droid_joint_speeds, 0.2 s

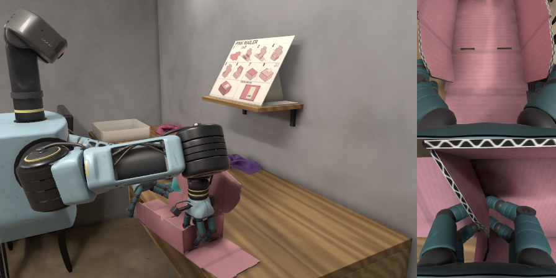R joints 102 26 -119 101 96 -65 -29, 442 -83 14, 1 -1 -100, -17 98 -1, 0, tips 18 -8 128, 19 6 128, -19 6 128, -19 -8 128. L joints 19 73 -41 120 104 -47 32, 397 157 28, 14 -73 -67, -98 -17 -2, 112, tips 19 95 112, 19 -86 119, -19 -86 119, -19 87 119. Torso joints 632. Base. Camera 42 -861 528, 47 85 -24, 87 -49 0

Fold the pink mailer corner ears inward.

[0.00, 0.00, 0.00, 0.00, 0.00, 0.00, 0.00, 1.00, 0.000, 0.000, 0.000, 0.000, 0.000, 0.000, 0.000, 0.000, 0.000, 0.000, 0.000, 0.000, 0.01, 0.03, 0.02, 0.00, 0.04, -0.02, -0.01, 0.00, 0.000, 0.000, 0.000, 0.000, 0.031, 0.016, 0.000, 0.027, 0.017, 0.000, -0.031, 0.020, 0.000, 0.000, 0.000, 0.00]
